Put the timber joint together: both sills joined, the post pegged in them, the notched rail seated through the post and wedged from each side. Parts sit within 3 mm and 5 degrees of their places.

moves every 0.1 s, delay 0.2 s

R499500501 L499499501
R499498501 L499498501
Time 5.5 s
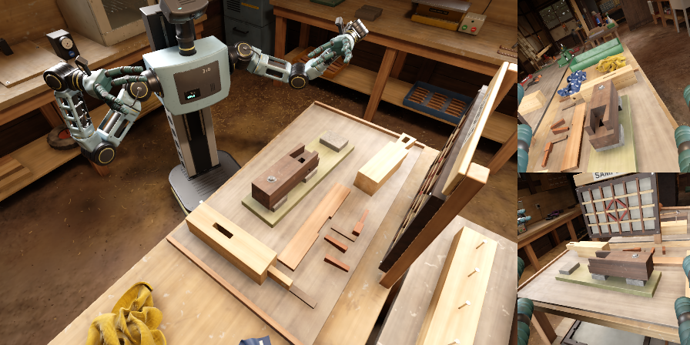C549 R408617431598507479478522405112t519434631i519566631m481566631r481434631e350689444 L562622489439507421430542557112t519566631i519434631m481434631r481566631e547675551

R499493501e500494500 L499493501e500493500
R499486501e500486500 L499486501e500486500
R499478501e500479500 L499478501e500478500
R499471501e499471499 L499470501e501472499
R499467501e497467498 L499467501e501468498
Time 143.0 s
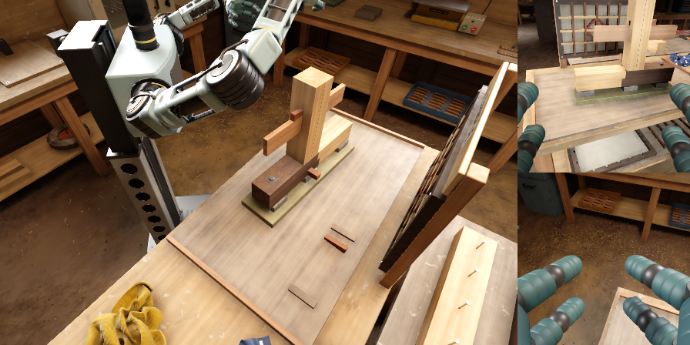C549 R540576483526552581594504467030t518477631i519523631m481523631r481477631e488580379 L489616561551513415414497448095t519556631i519445631m481445631r481555631e395633576

R545520455497520516500
R544525452497521516500
R542529450497521517500
R539533448497521517500
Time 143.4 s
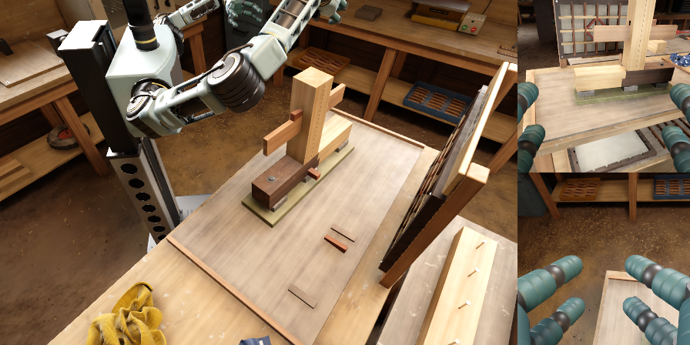C549 R554582470532559574584518449030t518477631i519523631m481523631r481477631e488581378 L489616561551513415414497448095t519556631i519445631m481445631r481555631e395633576

R536537447496521517500
R533539445496521516500e502506493
R530541444496521516500e500507491
R527542443496521516500
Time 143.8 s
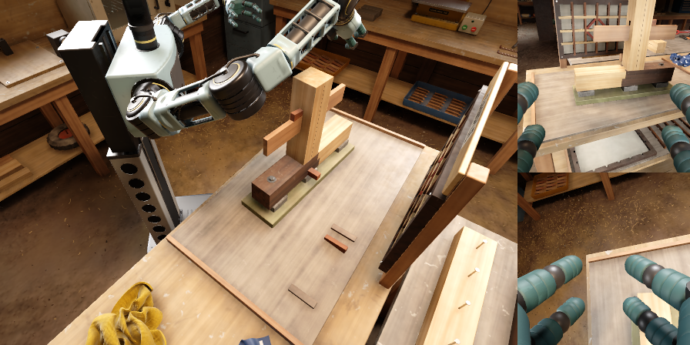C549 R566593454536568564567530432030t518477631i519523631m481523631r481477631e489584375 L489616561551513415414497448095t519556631i519445631m481445631r481555631e395633576

R523544442496521516500
R520545441496521516500
R516547441495521516500
R514547440495521515500
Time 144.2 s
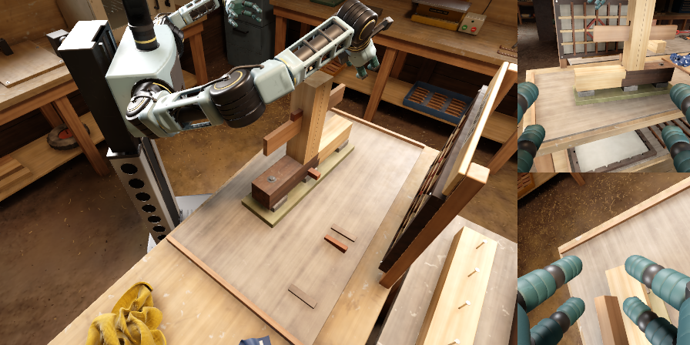C549 R574607437536576554544537418030t518477631i519523631m481523631r481477631e489587372 L489616561551513415414497448095t519556631i519445631m481445631r481555631e395633576

R510548440495521515500
R507548439495521515500
R503548439494521515500
R500548439494521514500
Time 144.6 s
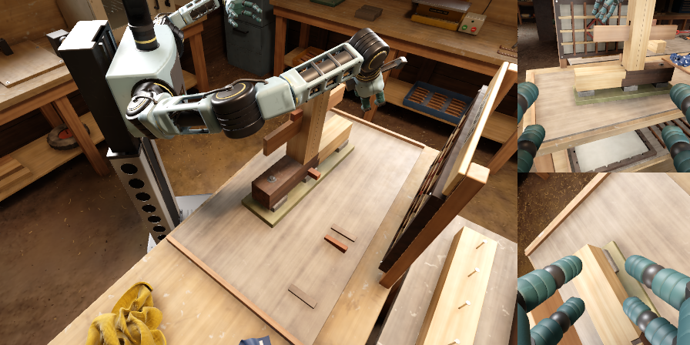C549 R578622418534584542518538409030t519477631i519523631m481523631r481477631e489591368 L489616561551513415414497448095t519556631i519445631m481445631r481555631e395633576

R497548440494521514500e496511488
R494549439494521514500e497510489
R491548440494521514500
R489548440494521513500
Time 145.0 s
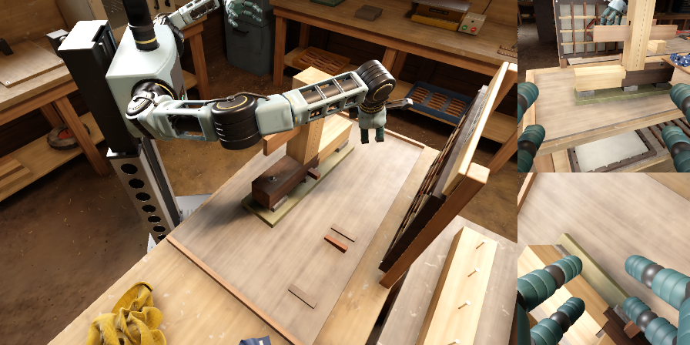C549 R578637399528591530492533406030t518477631i519523631m481523631r481477631e488595364 L489616561551513415414497448095t519556631i519445631m481445631r481555631e395633576

R486548441494520513500
R483548441493520513500
R480547442493520513500
R478547442493520513500
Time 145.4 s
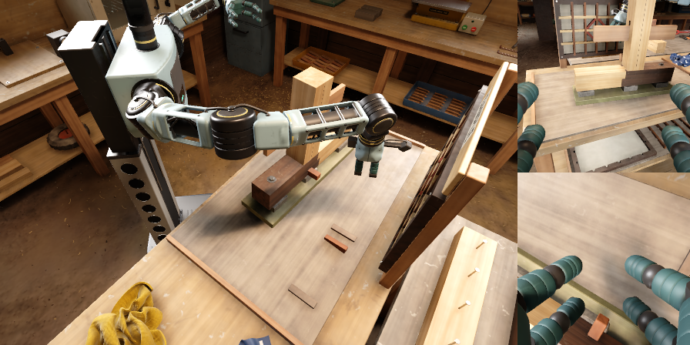C549 R574653381520596519467525409030t518477631i519523631m481523631r481477631e487599360 L489616560551513415414497448095t519556631i519445631m481445631r481555631e395633576

R476548444493520512500
R475548445492519512500
R475546449492518511500
R476542455493516510500
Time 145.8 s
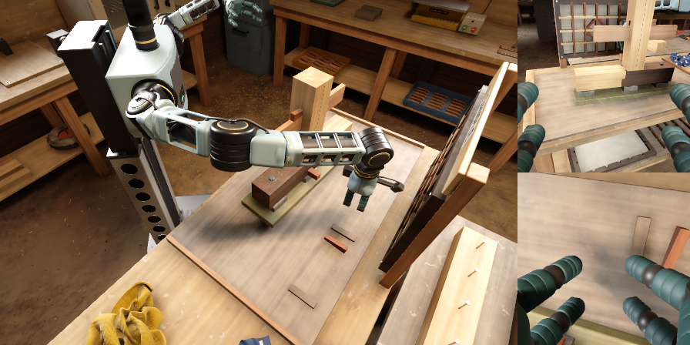C549 R567668363510599509446513417030t518477631i519523631m481523631r481477631e486604356 L489616560551513415414497448095t519556631i519445631m481445631r481555631e395633576

R480534464494513508500
R485525474496509505500
R490515485497506503500
hold
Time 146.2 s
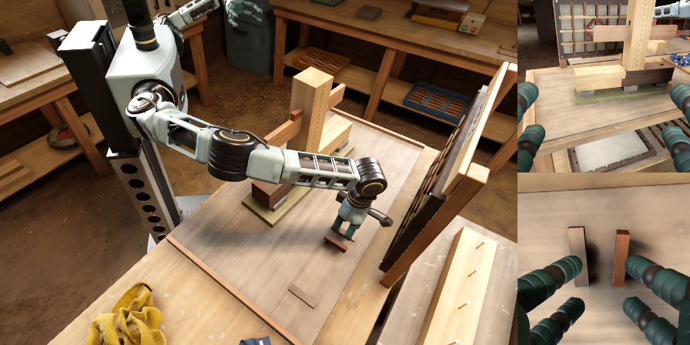C549 R561679351501600501433502426030t518477631i519523631m481523631r481477631e485609355 L489616560551513415414497448095t519556631i519445631m481445631r481555631e395633576

R497502497
R498500499500500500500
hold
hold
R499501500
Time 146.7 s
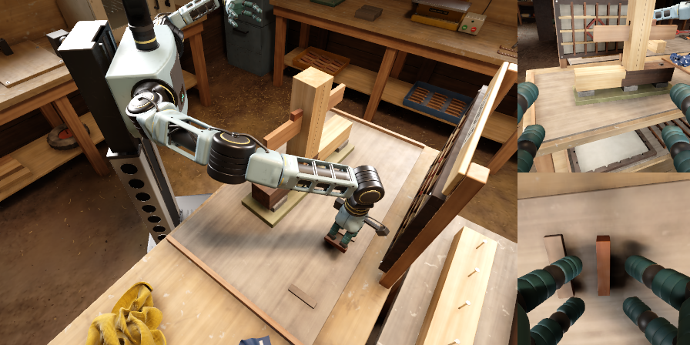C549 R560681349500600500431500427030t518477631i519523631m481523631r481477631e485609354 L489616560551513415414497448095t519556631i519445631m481445631r481555631e395633576

R499503500
R499508501
R498512501
R498517501
R498521501
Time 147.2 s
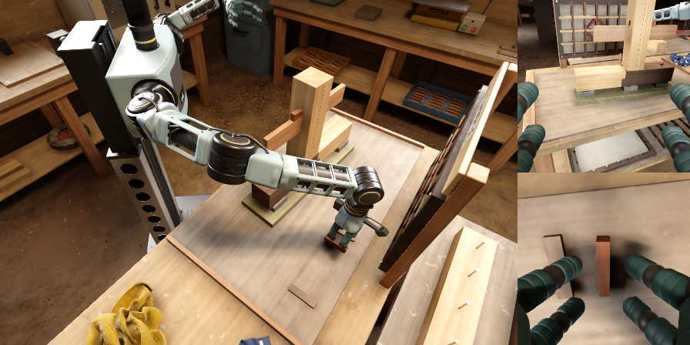C549 R560683349500600500432500427030t518477631i519523631m481523631r481477631e485610354 L489616560551513415414497448095t519556631i519445631m481445631r481555631e395633576

R498524500
R499525500
R499523500
R499519500t500505500i500496501m500495500r500505500
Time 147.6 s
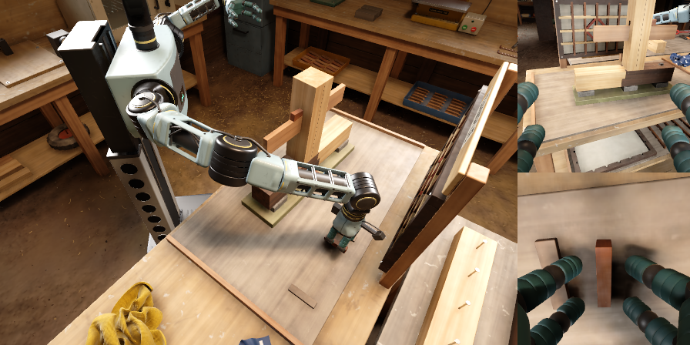C549 R559689349500600500432500427030t518477631i519523631m481523631r481477631e486613355 L489616560551513415414497448095t519556631i519445631m481445631r481555631e395633576

R499513500
R499509499t500505500i500496500m500495500r500505500
Rt500505500i500495500m500495500r500505500
R499502500t500505500i500494500m500495500r500505500
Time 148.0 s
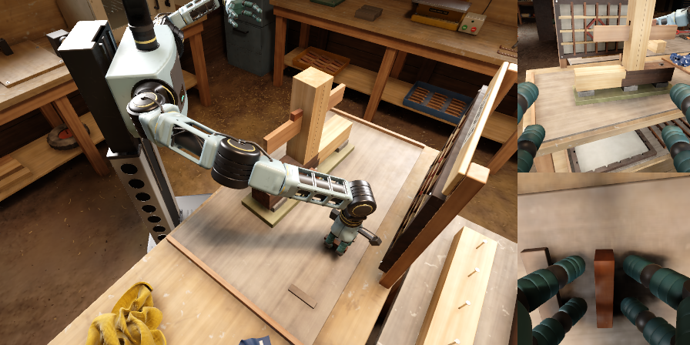C549 R559695349500600500432500427023t518481631i519520631m481519631r481480631e487616357 L489616560551513415414497448095t519556631i519445631m481445631r481555631e395633576

Rt500505500m500495500r500505500
Rt500505500i500495500m500495500r500505500
Rt500505500i500494500m500495500r500505500
Rt500504498i500492497m500493497r500507497
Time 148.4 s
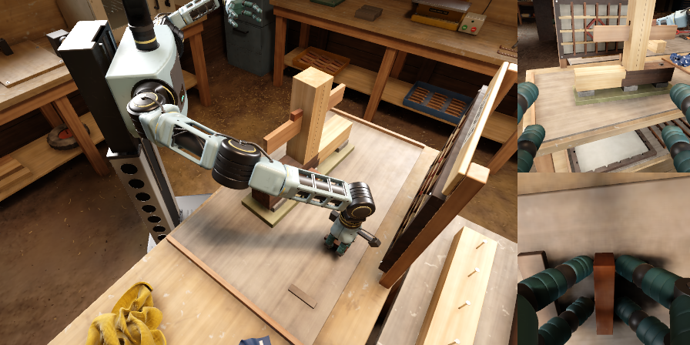C549 R560696349500600500432500427013t518486631i519515631m481514631r481485631e487616357 L489616560551513415414497448095t519556631i519445631m481445631r481555631e395633576

Rt500514493i500478489m500478489r500521489
Rt500523486i500465477m500466477r500534478
Rt500525485i500463474m500463474r500536475
hold
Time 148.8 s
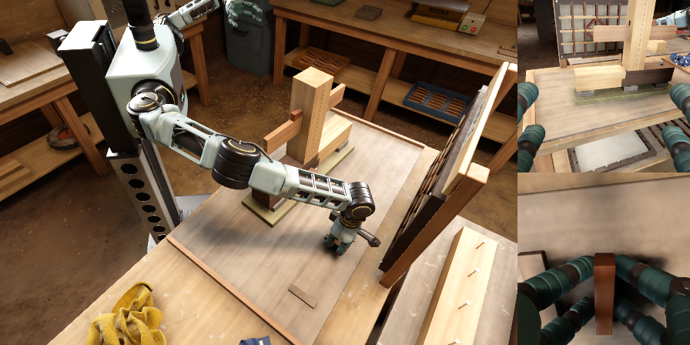C549 R560696349500600500432500427008t518489630i519513631m481512631r481488630e487616357 L489616560551513415414497448095t519556631i519445631m481445631r481555631e395633576

R499498500
R499495499
R499489499
R499483499
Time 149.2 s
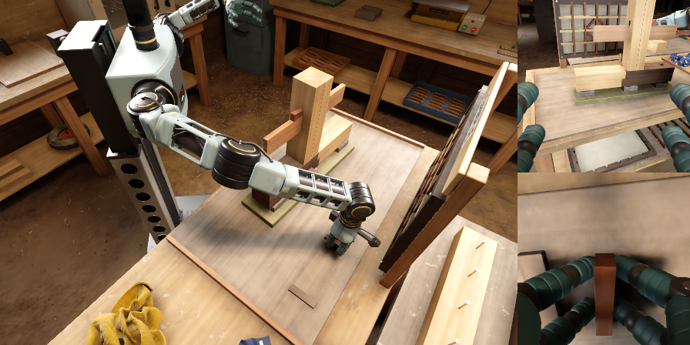C549 R560696349500600500432500427007t519489630i519512631m481512631r481488630e487616357 L489616560551513415414497448095t519556631i519445631m481445631r481555631e395633576

R499480500
R498480500
R498486500
hold
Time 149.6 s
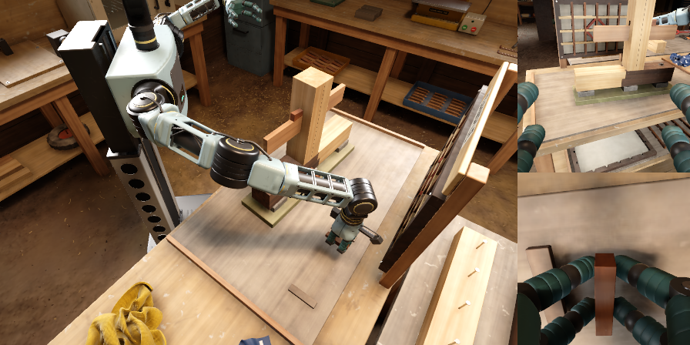C549 R560691349500600500432500427007t519489630i519512631m481512631r481488630e486614355 L489616560551513415414497448095t519556631i519445631m481445631r481555631e395633576

R499496500
R499498500
hold
hold
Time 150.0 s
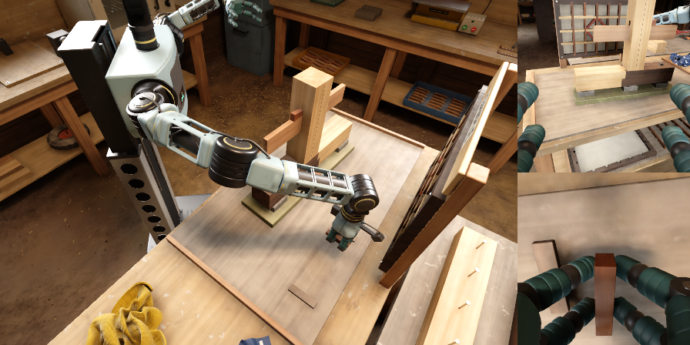C549 R559689349500600500432500427007t519489630i519512631m481512631r481488630e486613355 L489616560551513415414497448095t519556631i519445631m481445631r481555631e395633576

hold
hold
R499500500
R499500501
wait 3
B500501499
B503506490
B509517473
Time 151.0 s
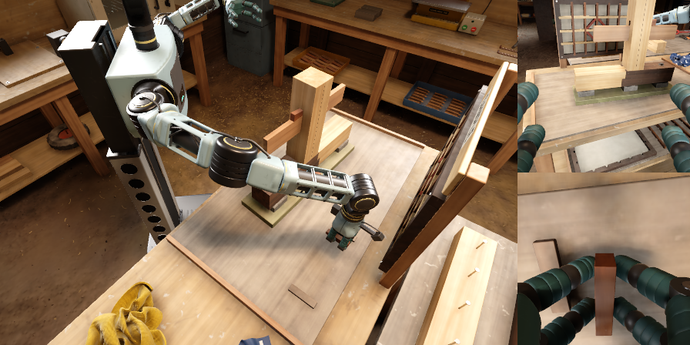C549 R559689350500600500432500427007t519489630i519512631m481512631r481488630e486613355 L489616560551513415414497448095t519556631i519445631m481445631r481555631e396633577

B515528454
B519535442
B520537438
B519535442
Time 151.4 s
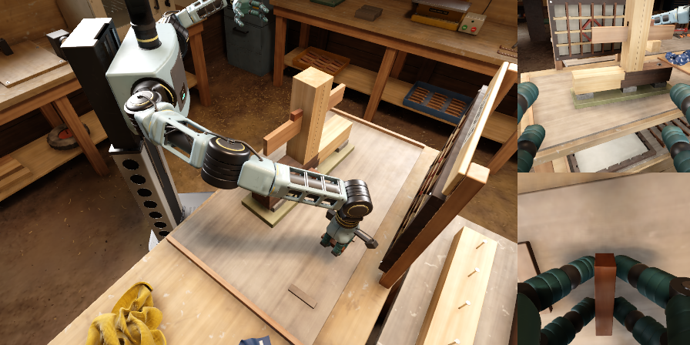C549 R552689344500600500425500434007t519489630i519512631m481512631r481488630e478613357 L502615560543513411410498457095t519556631i519445631m481445631r481555631e415633588

Rt500523487i500463474 B515529453
B510518470
B504508486
B502509485
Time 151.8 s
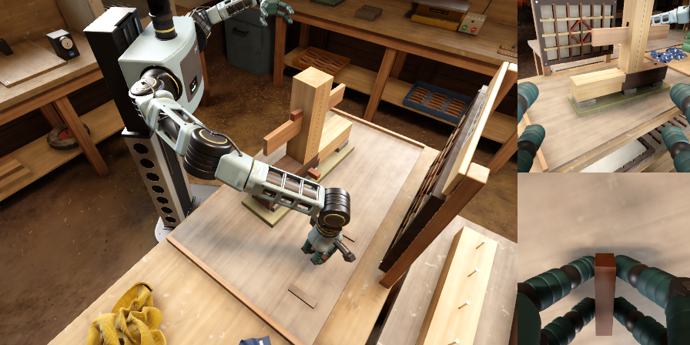C549 R540689338500600500416500446007t519489630i519512631m481512631r481488630e469613361 L525616560528513405404497471095t519556631i519445631m481445631r481555631e438633598

B503520470
B507532452
B509539442
B510541439
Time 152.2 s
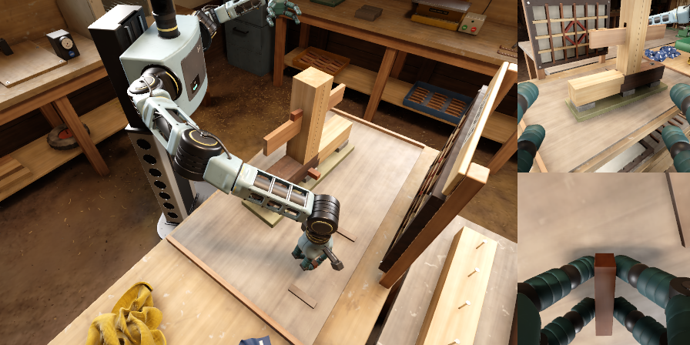C549 R531689334500600501412501452007t519489630i519512631m481512631r481488630e462613364 L531615555522514403402498478095t519556631i519445631m481445631r481555631e451633603

B509538443
B507530455
B504517473
B501508487
